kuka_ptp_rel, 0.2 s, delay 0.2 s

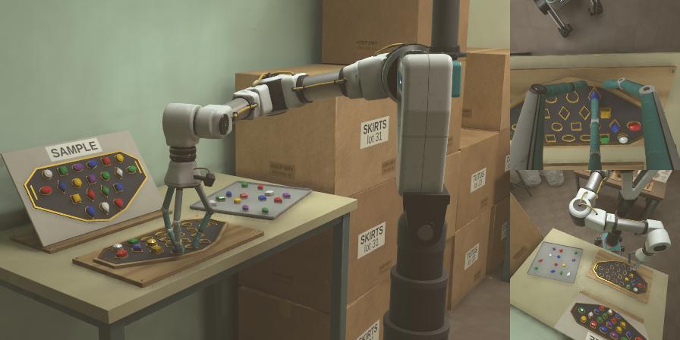R joints 78 31 -90 110 76 -87 50, 533 -44 42, 2 0 -100, 87 50 1, 33, tips 0 -23 199, 20 11 200, -19 11 200. Torso joints 386. Base. Camera 156 1377 569, 14 -96 -23, -99 -15 0

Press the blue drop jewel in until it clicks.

PTP_REL {A1 0.38, A2 5.74, A3 0.08, A4 3.49, A5 0.60, A6 0.32, A7 -9.98}
GRIP(35.3)
SET_middle({middle_x 1.1, middle_y -1.8, middle_z -1.7})
